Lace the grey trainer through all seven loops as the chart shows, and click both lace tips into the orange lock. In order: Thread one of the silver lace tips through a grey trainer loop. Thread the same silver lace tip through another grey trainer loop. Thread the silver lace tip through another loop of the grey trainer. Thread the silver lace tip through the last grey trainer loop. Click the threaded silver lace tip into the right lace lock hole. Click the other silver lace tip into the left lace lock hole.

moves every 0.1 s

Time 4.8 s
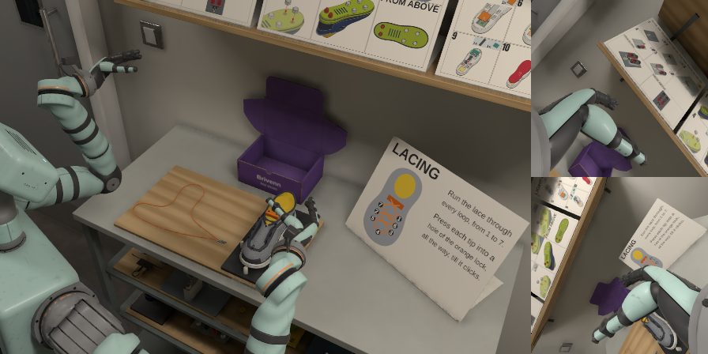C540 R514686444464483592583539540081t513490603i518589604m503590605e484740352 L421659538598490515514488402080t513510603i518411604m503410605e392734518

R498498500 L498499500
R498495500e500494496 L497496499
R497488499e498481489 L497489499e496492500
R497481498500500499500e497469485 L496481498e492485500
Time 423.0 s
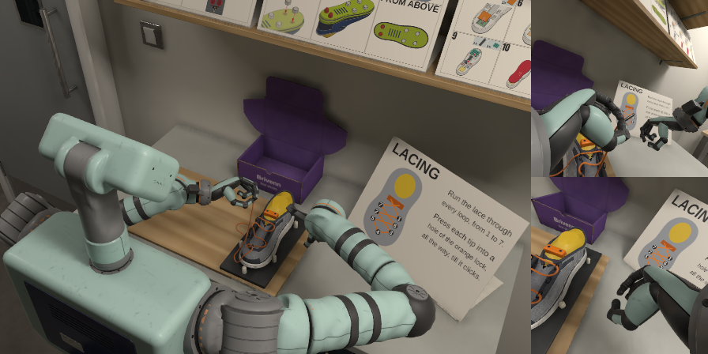C540 R529753478461592508564521574003t515528590i516551592m506537563e565700390 L494729491583531453446520418000t514467590i516455591m505462553e380741469

L524479484495503492500
L519472489496502494500
L515464493497501495500
R499499499 L511460496497501496500
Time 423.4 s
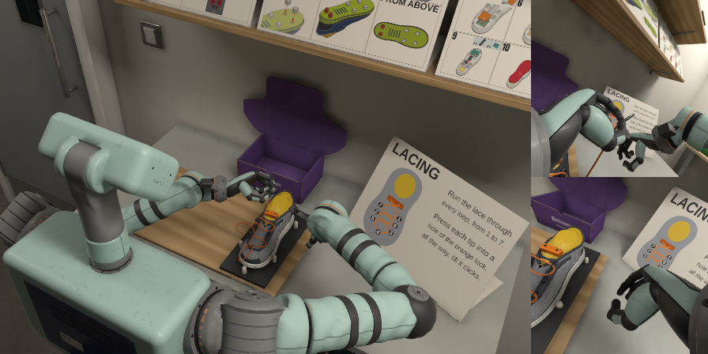C540 R531753478461592508564521574003t515528590i516551592m506537563e565700389 L505719485583519448445521419000t514467590i516455592m505462553e391742469

L509460498498501496500t502495498i501505497
L508459499498500496500t502494497i501506496
L507458499498500497500t502493496i501507495
L507454500499501498500t501494497i501506496
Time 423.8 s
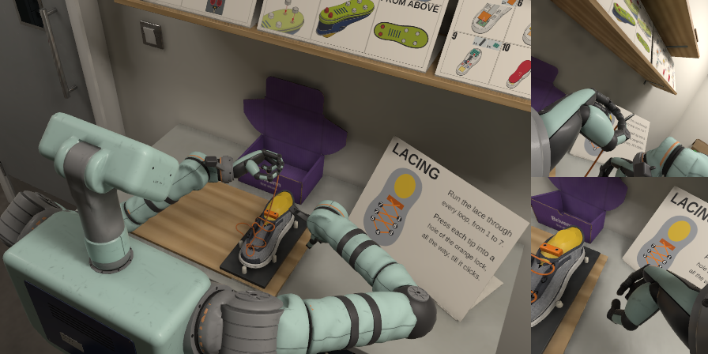C540 R531754478461592508564521574003t515528590i516551592m506537563e565700389 L509701484584512446445521419000t515467590i516455591m505462553e400738473

L507451501499501498500t501495497i501505497
L508458500e524484511
L508469499t501494497
L504483498t501495497
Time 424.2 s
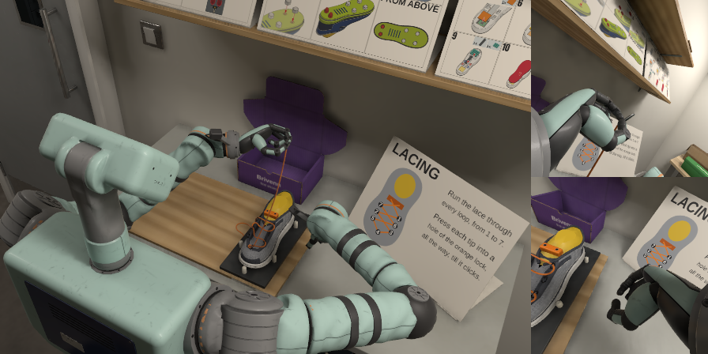C540 R531754478461592508564521574003t515528590i516551592m506537563e565701389 L513683485583510445444521420000t515467590i517455591m505462553e410730479

L500493498t501496498i500504498
hold
hold
Li501504497
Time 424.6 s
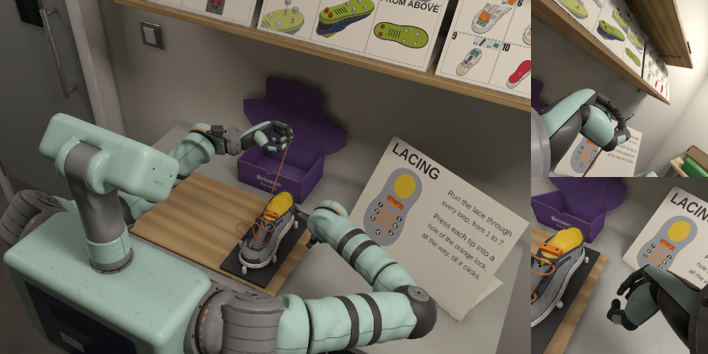C540 R531754478461592508564521574003t515528590i516551592m506537563e565700389 L514680484583510445445521419000t515468590i516455591m505462553e410730479

hold
R498499500 L498499500
hold
hold
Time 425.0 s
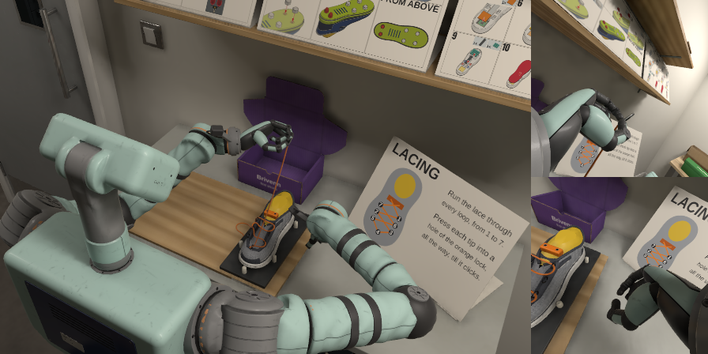C540 R531754478461592508564521574003t515528590i516551592m506537563e565701390 L514680485583510445445521419000t515468590i516455591m505462553e410730479

R498498499
hold
hold
hold
L499491499
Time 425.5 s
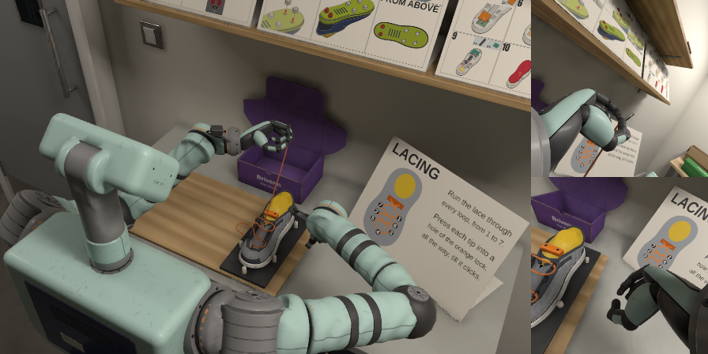C540 R530754478461592508564521574003t515528590i516551592m506537563e565701390 L514680485583510445445521419000t515468590i516455591m505462553e410730479

L497485499
L488487501501500501500
L477491502502499502500
L464496503503499504500
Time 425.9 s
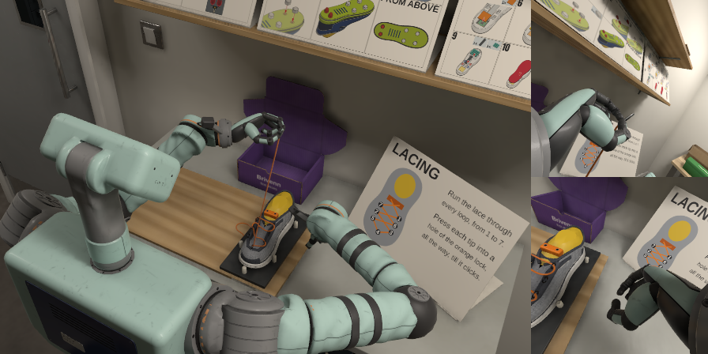C540 R531754478461592508564521574003t515528590i516551592m506537563e565701390 L507675485584513447445521419000t515468590i516455591m505462553e407727482

L455501505505499507500t500495497
L451504505506500508500t501494497i501506497
L450507505507500508500t501493496i501507496
L450509505507499509500t501491495i501508495e448490503
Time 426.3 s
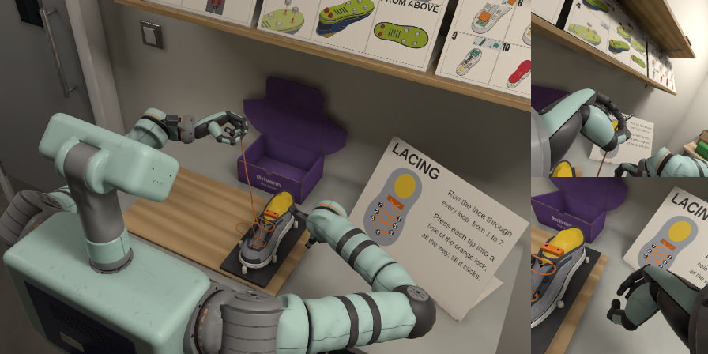C540 R530754478461592508564521574003t515528590i516551592m506537563e565701390 L486679488582528450444522420000t515468590i516455591m505462553e387724487

L450510505507499510500i501509494e448489499
L451512505507500510500t501489494i501510494e448488494
L452514505507499510500e448488490
L453514505508499510500i500510493e450488485
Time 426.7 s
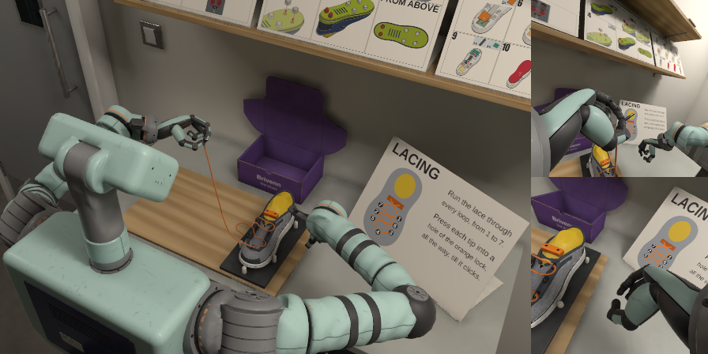C540 R530754478461592508564521574003t515528590i516551592m506537563e565701390 L464686491578545456443522421000t515467590i517456592m505462553e364720484

L453516506508499511500e454489481
L455518506508499511500
L457521506508499511500
L459524507508498512500
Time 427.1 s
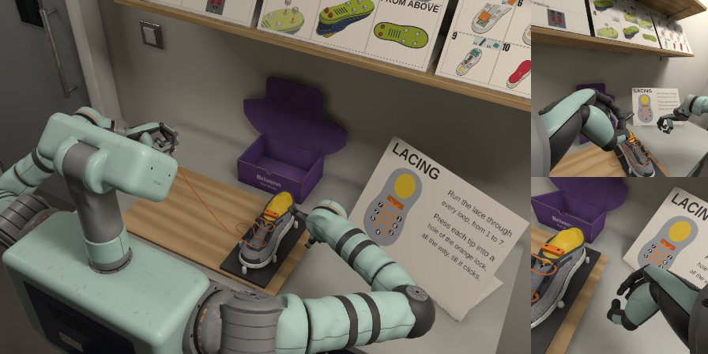C540 R530754478461592508564521574003t515528590i516551592m506537563e565701390 L444695494570562465441522422000t515467590i517455592m505462553e344716473

R499498500 L463528507508497512500e474501473
R494497503 L469531507508497512500e482506475
R488496506 L476534508508497512500e488507479
R481493511 L483537508509496513500e493508483
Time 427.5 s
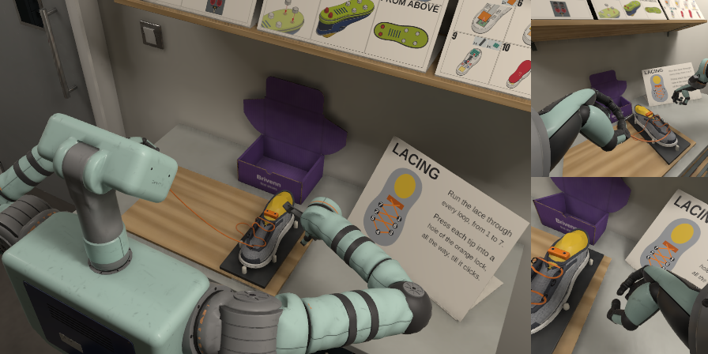C540 R526753480461592508564521574003t515528590i516551592m506537563e564701392 L432710498559577476441521422000t515467590i517456591m505462553e335718462

R475492515 L488539508509496512500e497511485
R470491518 L492541508508496512500e501514487
R465490520 L495542508508495512500e505516489
R463490521 L500544508508495512500e510520490
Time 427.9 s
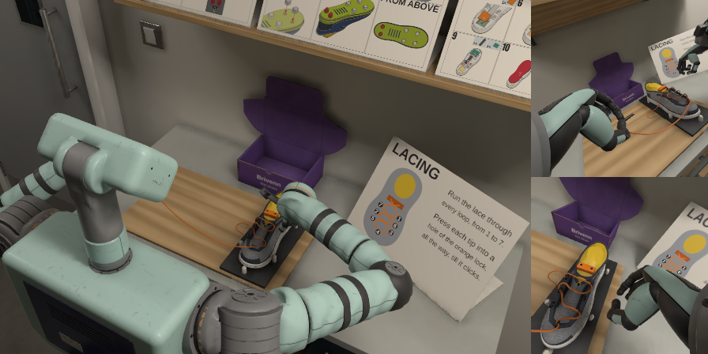C540 R512749489461592507564521574003t515528590i516551592m506537563e558701404 L428730502545589490443520421000t515467590i517456591m505462553e336724455

R462492522 L504546508508495511500e516525490
R462494523501497501500 L510544507507495509500e521528489
R463497522501494502500 L517541506505495506500e526529491
R468499519501492502500 L526531504503495502500
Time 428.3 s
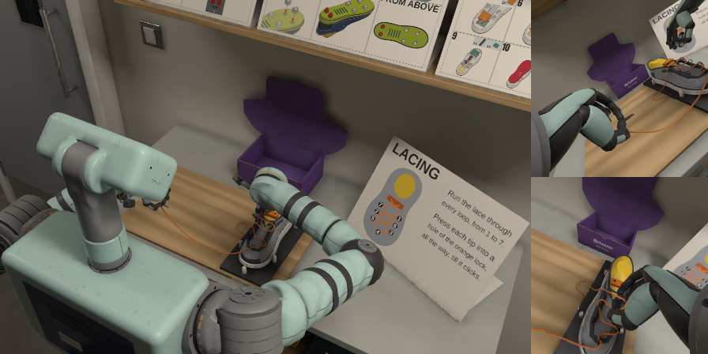C540 R495748499459591505559522577003t515528590i516551592m506537563e547702418 L433750506535594501446521418000t515467590i517456591m505462553e344736451

R474500516501491503500 L533521501501496498500
R479500513501491503500 L537514499500497497500
R482500511501492502500 L539510498500497496500
R485500509501493502500 L539508498499497495500
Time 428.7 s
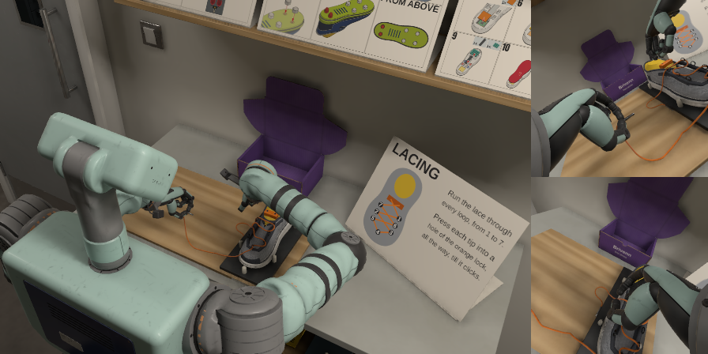C540 R486749505456590500549524584003t515528590i516551592m506537563e539703424 L447756507538592502451523416000t515467590i517456591m505462553e359746450

R488499507501495502500 L538506498499497495500
R493498503500497501500 L536504498499498496500
L531502498499499496500
L518500498500499497500
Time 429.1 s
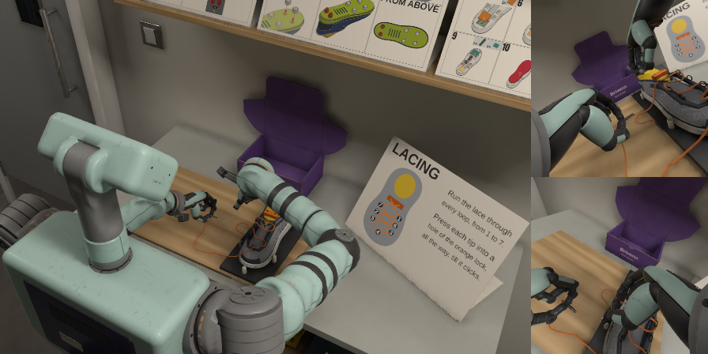C540 R483749507455589498544525586003t515528590i516551592m506537563e537703426 L464759507545589501455524414000t515467590i517456591m505462553e373751450

R501499498 Lt503491495i501509494
Lt502494497i500506496m500500499
Lt502495498i500505497
hold
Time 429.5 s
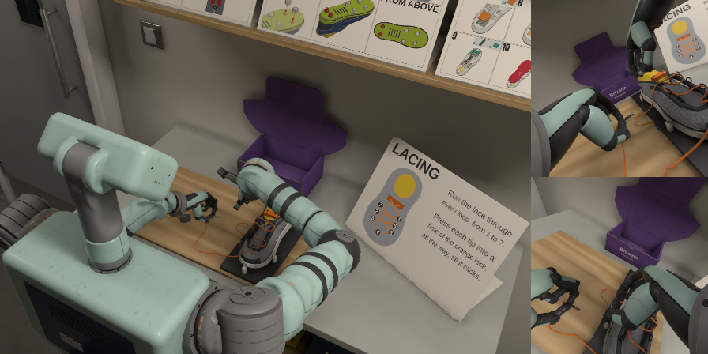C540 R483749507455589498544525586003t515528590i516551592m506537563e537703426 L464759507545589502455525414000t515467591i516455592m505462552e374751450

Li501504497
hold
hold
hold
hold
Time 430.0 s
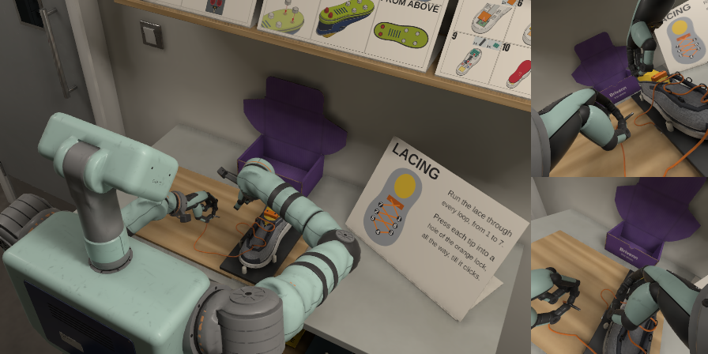C540 R483749507455589498544525586003t515528590i516551592m506537563e537703426 L464759507545589502455524414000t515467591i516455592m505462552e374751450

R500498498 L501498498
hold
hold
hold
R504501492502501496500t500501500i500497500 L505501497502501499500
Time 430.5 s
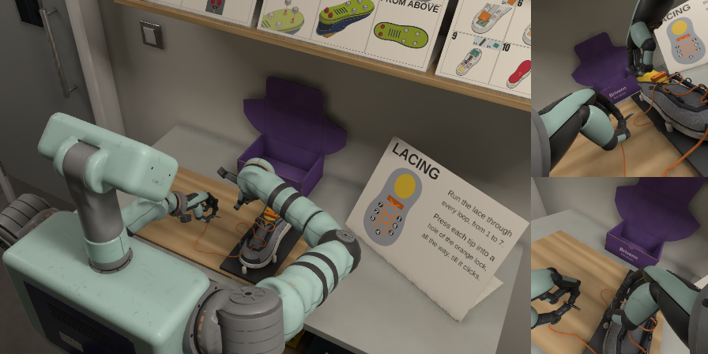C540 R483749506455589498544525586003t515528590i516551592m506537563e537703426 L465759507545589502455524414000t515467591i516455592m505462552e375751450

R507504486504502492500t500502499i500497498m500500499 L510503495504502498500
R509507481504503490500t500502500i500498499m499500500 L514505493505503498500
R511509478504503488500t500501500 L516507492506504497500
R512509477505503488500t500502499i500497499m500500499 L517507492506504497500
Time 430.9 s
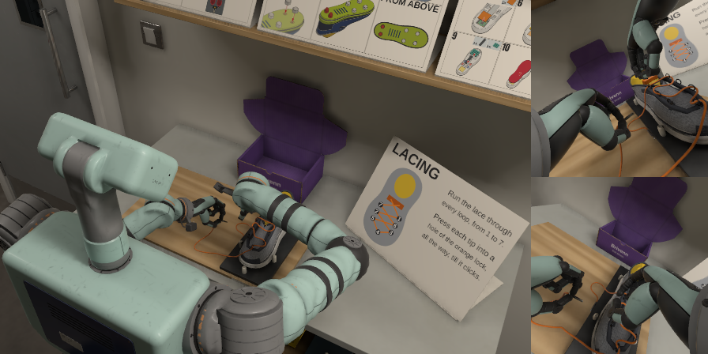C540 R488752499469595505551512585000t515530590i516549591m505537562e541705422 L471762504548587506452532418000t516467591i516455592m505462552e376752448

R511509479505503489500t500500501i500500501m501500500 L517507492506503497500
R509510483503503491500t500501500i500499500m500500499 L516505492505503497500
R506511486502502493500t500501501i500499501m500500501e503504495 L514504492
R503511491t500501500i500499500 L512502493501501499500
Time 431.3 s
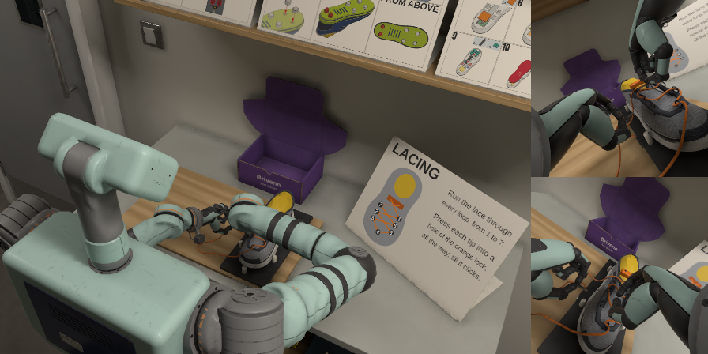C540 R492757493481597512555500584000t515531590i516548591m505537562e544707418 L477765502551585510450539422000t516467591i516455592m505462552e380754446

R501512496t500503498i500497498m500500499 L511502492
R499512499t500501500i500499500m499500500 L510501492
R497512501i500500501m500500501 L509500493
R497509501t500499501m500500501 L507499494
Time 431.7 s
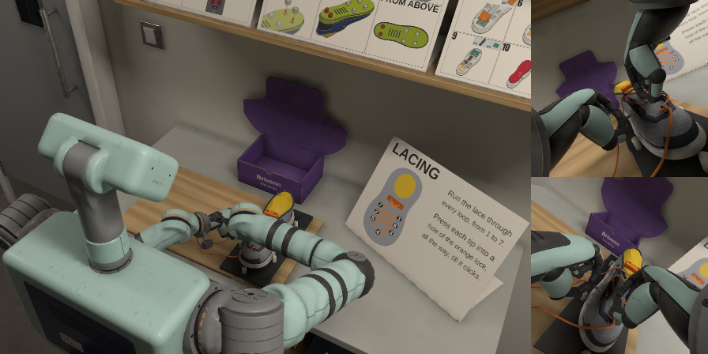C540 R492763492483598512555499584000t515533590i516546591m505536562e543711418 L483766499552585510450540423000t516467591i516455592m505462552e384755444

R498505500t500496500i500504500 L504499495
R499502500t500494500i499505500
hold
L500498499
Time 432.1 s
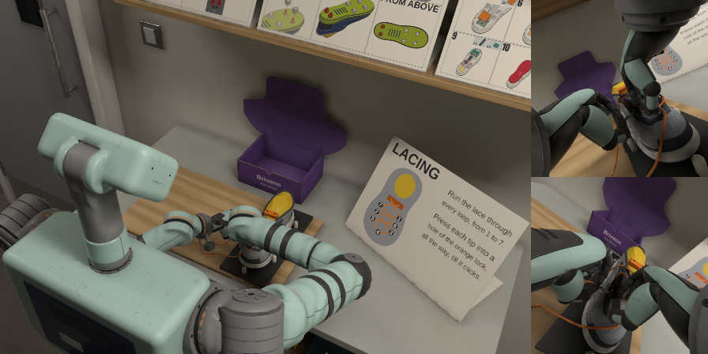C540 R492765492483598512555499584002t515528590i515550592m505537562e542712418 L484766498552585510450539423000t516467591i516455592m505462552e385755443

Ri500501500
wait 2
L500499499t500496498i501506497
R499499499 L501499498500501499500
hold
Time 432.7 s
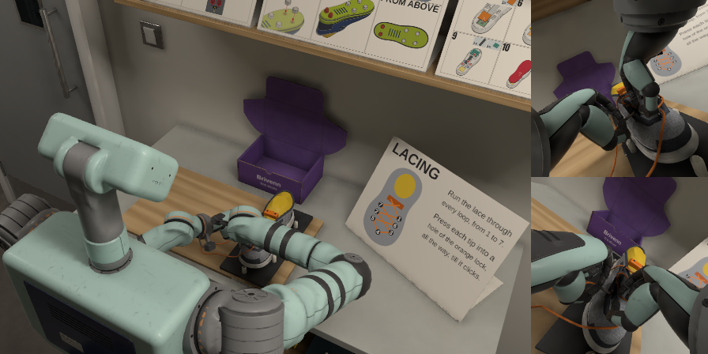C540 R492765492483598512555499584005t515526590i515552592m505537562e542712418 L484766497553584509450540423000t516467591i516455592m505462552e385755443

R499499500
R498499500 L502498498
L504498497
L506497495
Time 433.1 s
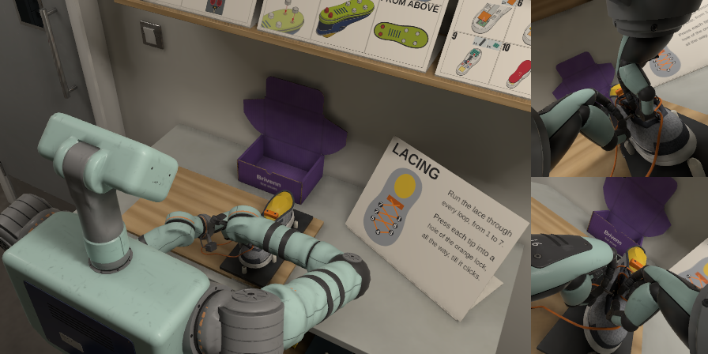C540 R491765492483598512555499584005t515526590i515552592m505537562e542712418 L486766497553584509450540423000t516467591i516455592m505462552e386755443

L507497494e504500503
L506497495e502498507
R499499500 L504498497e501498506
L502498498e501499504
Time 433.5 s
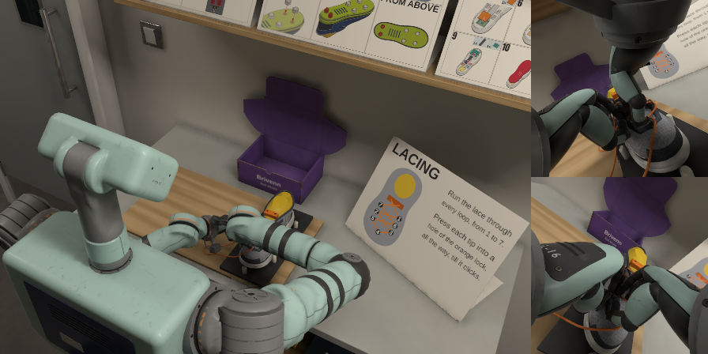C540 R491766492483598512555499584005t515526590i515552592m505537562e541712418 L488766495553584509450540423000t515467591i516455592m505462552e387755444

Lt500495497i501506496e501500502
Lt500494496i501507495
Lt500492496i502508495
Rt500505500i501495500 Lt500491495i502509494
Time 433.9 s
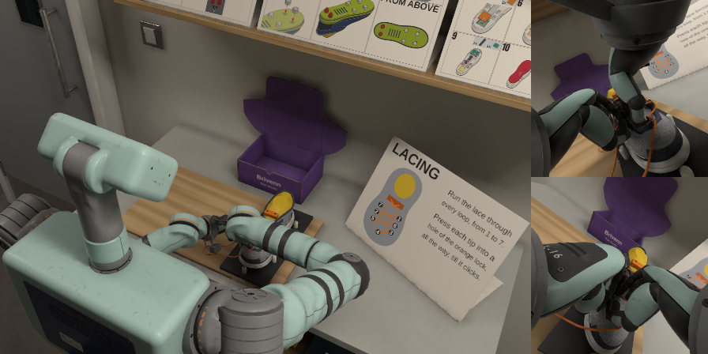C540 R491766493483598512555499584005t515527590i515552592m505537562e541712418 L488766495553584509450540423000t515467591i516455592m505462552e387755445

Lt500490495
Rt500505500i501495500 Lt501489494i503511492
Ri500495500
Rt500502500i500495499
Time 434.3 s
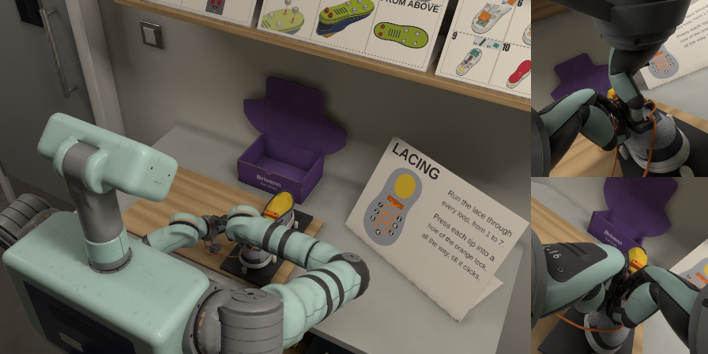C540 R491766493483598512555499584000t515532590i516546592m505537562e541712418 L488766495553584509450540423000t515467591i516455592m505462552e387755445

Rt500503500i500500499
Rt500499500i500499499
Rt500501499i501496498m500500499
Rt500503497i501493497m500500497
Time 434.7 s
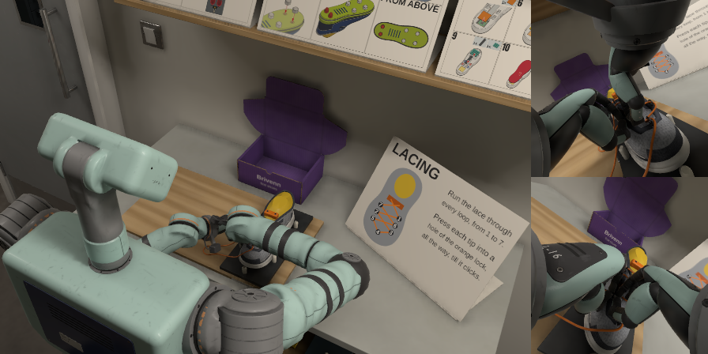C540 R491766493483598512555499584000t515532590i516545592m505537562e541712418 L488766495553584509450540423000t515467591i516455592m505462552e387755445

Rt500505497i501492496
R500498498t501505498m500500497 L501498498
Rt501503499i501496498m500500497
Ri501495498
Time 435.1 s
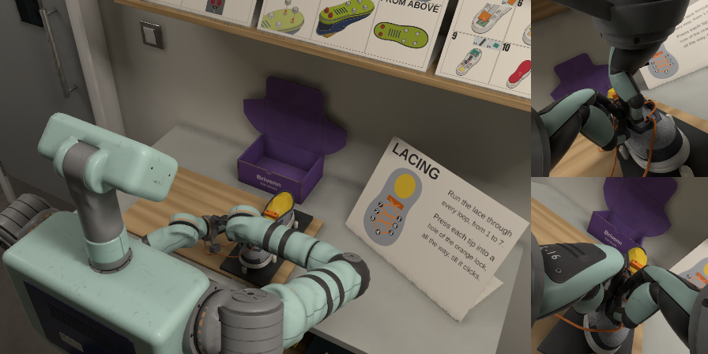C540 R491765493483598512555499584000t515533590i516544591m505537558e542712418 L488766495553584509450540423000t515467591i516455592m505462552e387755445

Rt500504498i501494497m500500497
Rt500505498
hold
Rm500500498
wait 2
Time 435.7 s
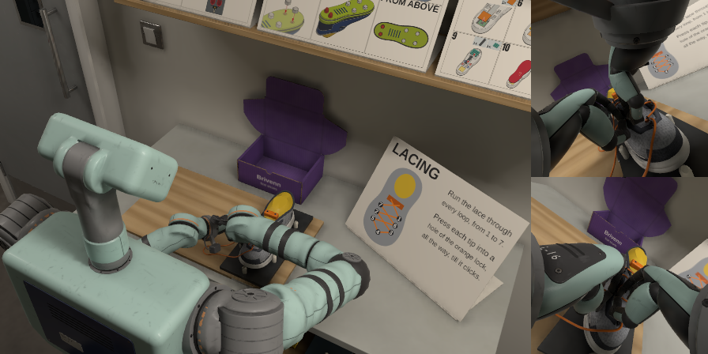C540 R491765493483598512555499584000t515533590i516544592m505537554e542712418 L488766495553584509450540423000t515467591i516455592m505462552e387755445

Rt501505497i501493496m500501498
hold
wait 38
Lt500490494
hold
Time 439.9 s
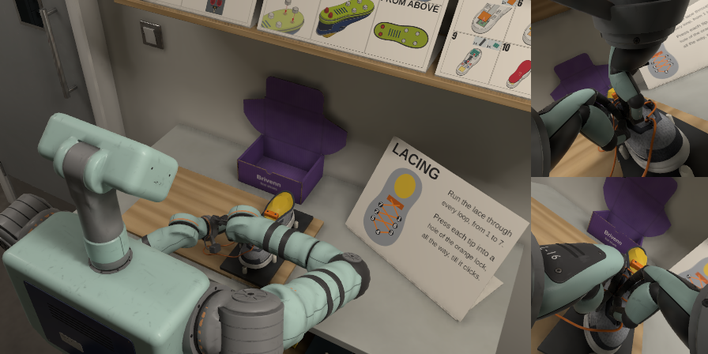C540 R491765492483598512555499584000t515533590i516544592m505538553e542712418 L488766495553584509450540423000t515467591i516455592m505462552e387755445

hold
hold
hold
Rt501503498i501495497
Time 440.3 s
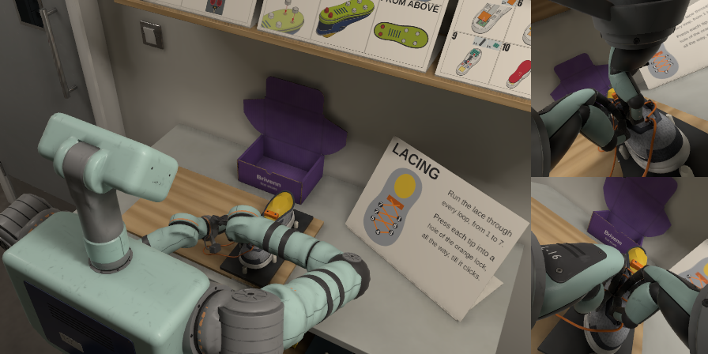C540 R491765492483598512555499584000t515533590i516544592m505538553e542712418 L488766495553584509450540423000t515467591i516456592m505462552e387755445

Rt500502499i500497498m500500501
Rm500500502
hold
Rm500499502 Lt500490495i502510493
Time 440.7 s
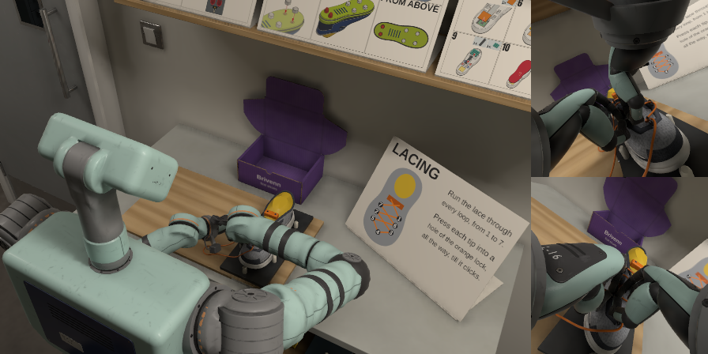C540 R491765492483598512555499584000t515533590i516544592m506538554e542712418 L488766495553584509450540423000t515467591i516456591m505462552e387755445

Lt500496498i501505497
Lt500501500i500499500
hold
Ri501496498 Lt500502500i500498500
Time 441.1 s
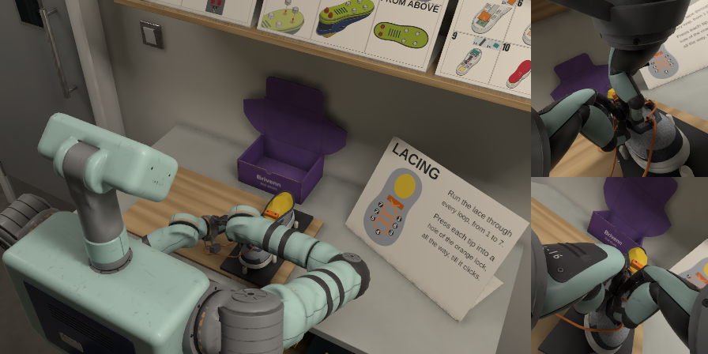C540 R491766492483598512555499584000t515533590i516544592m506537555e541712418 L488765495553584509450540423000t514468591i516455591m505462552e387755445

Lt500503500i499497500
Lt500504500i499495500
hold
Lt500501500i499496501
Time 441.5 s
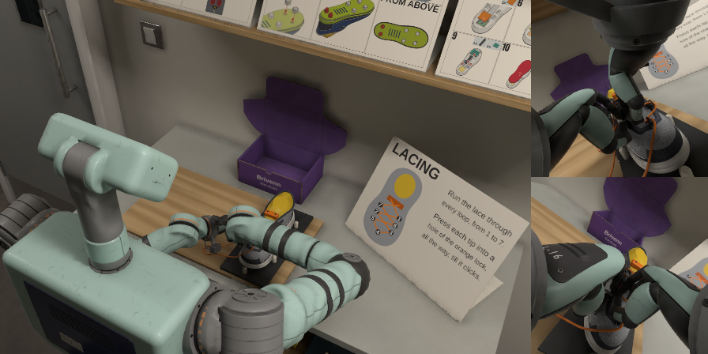C540 R491766492483598512555499584000t515532590i516544592m506537555e541712418 L488765495553584509450540423002t514472591i515451591m505462552e387755444

Li499496501
Rm500501500
R502498498 L499498499501500500500
R505498496 L499496499502500500500
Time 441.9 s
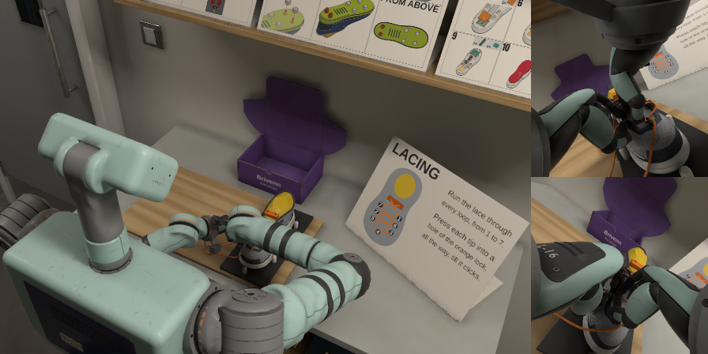C540 R491765492483598512555499584000t515532590i516544592m506537555e542712418 L488765495553584510450540423004t514472591i515448592m505462552e387755444

R507497494500500498500 L498493499503500499500m500500502
R509495492498500497500 L498491499504500498500i500501500m500501505
R510495492497500497500 L498490500504500498500m500500506
R510494492498500496500 L500489500504500498500m500500505
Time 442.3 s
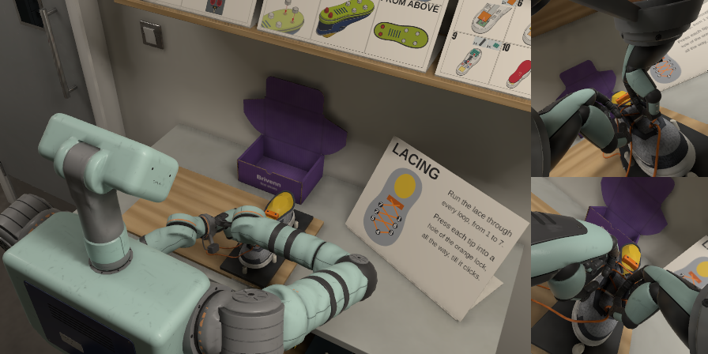C540 R495764489486599510555499584000t514532590i516544592m506538555e544711416 L487762495555583514451545426003t514472591i515449592m505463556e386755444

R510493492497500495500e506491499 L505489499501499498500m500500505
R510493492496500495500e505489501 L511490498497499498500m500501503e510498505
R515491494496500497500t501503499m500500499 L517490497494499497500m500501503e513495514
R520489497495499500500 L522490496492498498500m500500502e517493520
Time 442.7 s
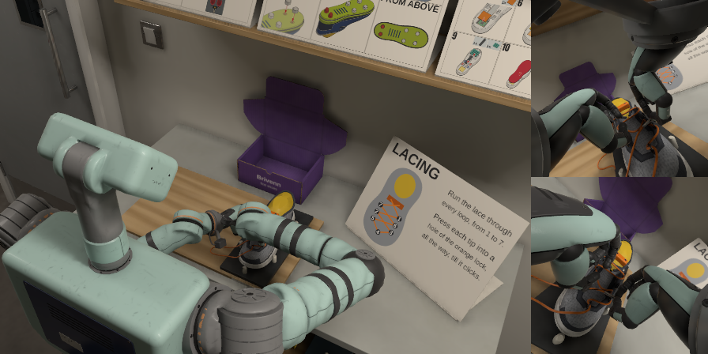C540 R502761486492600504554501584000t515532590i516544592m506538555e547706415 L493758495558581511454543422003t514472591i515449592m505464561e390754446

R525488499494499504500 L526489496490497498500e521491523
R529486501494498506500 L529489496489498498500e524489523
R529486502494498507500 L529489496489498498500e524487523
R527486502494498508500 L527490496489498498500e523486522
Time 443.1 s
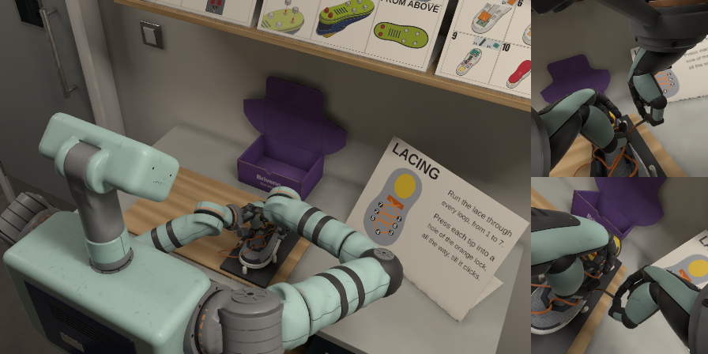C540 R515756487483598494551514585000t515532590i516544592m506538554e554700411 L507754493560580500458531414003t514472591i515449592m505463562e400749456

R522489502495499506500 L522492497491498499500e519486520
R514492501497499504500 L516493497493498499500e514487517
R507494501 L508495498496499499500e508492511
R502497500 L502496499
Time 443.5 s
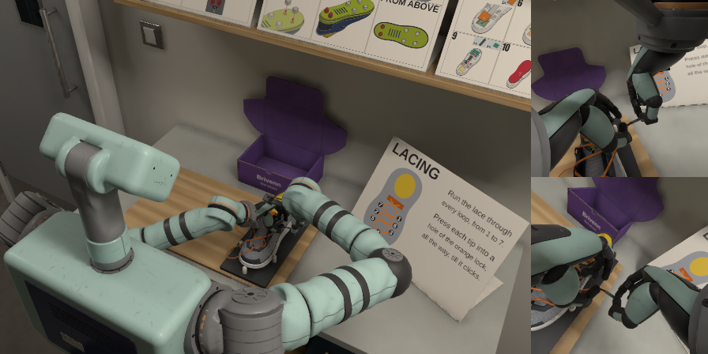C540 R520753488478597490549520585000t515532590i516544592m506538554e557697408 L513752492561579494461524411003t514472591i515449592m505463562e406745463

hold
hold
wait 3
L499499500
R498498500 L498499500
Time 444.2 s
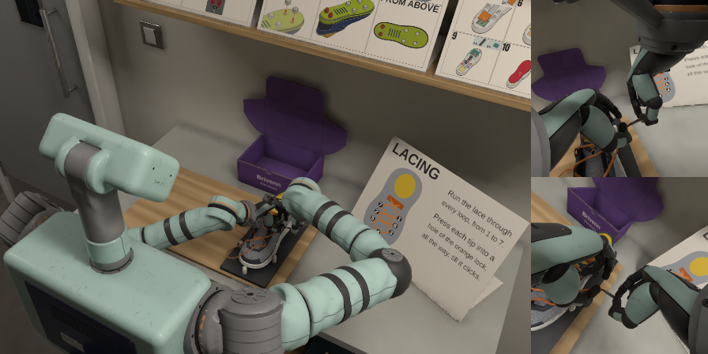C540 R520753488478597490549520585000t515532590i516544592m506538554e557697408 L513752492561579494461524411003t514472591i515449592m505463562e406744463

hold
hold
R499499499 L502500498500500501500e503497504
L505501496501500502500e505494506
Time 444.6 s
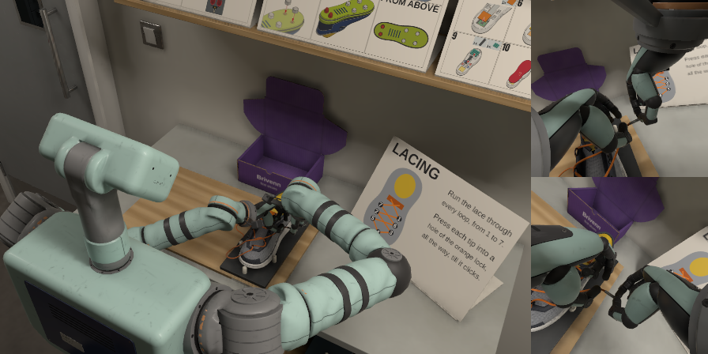C540 R520753488478597490549520585000t515532590i516544592m506538554e557697408 L513752492561579494460524411003t514472591i515449592m505463562e407744464

L506502495502500503500e506494506
L506502495502500504500e507494506
L505502495e506494506
L503501496501501502500e504494506
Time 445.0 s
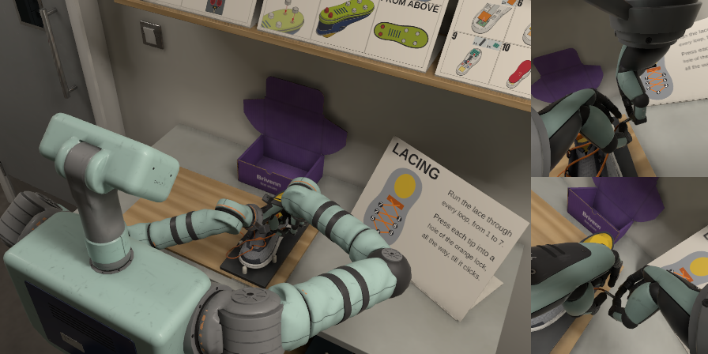C540 R520753488478597490549520585000t515532590i516544592m506538554e557697408 L516754491557582496459524412003t514472591i515449592m505463562e409742466

L501499498e503496504
Le501499502
hold
hold
Lt500498500i500503500
